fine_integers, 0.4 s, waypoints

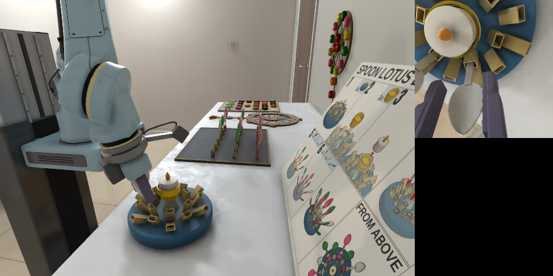R 475 -353 88, 16 18 -97, 77 -63 1, 40. Camera 663 -674 315, -21 92 -33, 98 21 -4
47515,-35257,8813,-27318,-12987,-3429,4008

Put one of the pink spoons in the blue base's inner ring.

49612,-31793,12684,-26548,-14450,-3260,4007
